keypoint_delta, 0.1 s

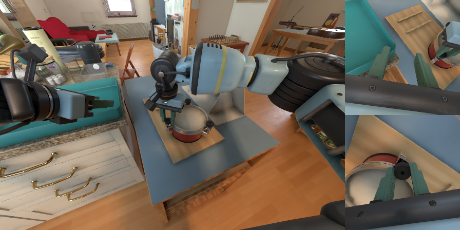R -17 334 321, 0 100 0, -95 0 32, 27. L -206 206 272, 26 58 77, 95 0 -32, 43. Base. Head -8 44. Camera 455, 0 69 72, 100 0 0

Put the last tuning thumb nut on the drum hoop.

R500500500470500500532500500 L500500500500500501500500501 B500500500
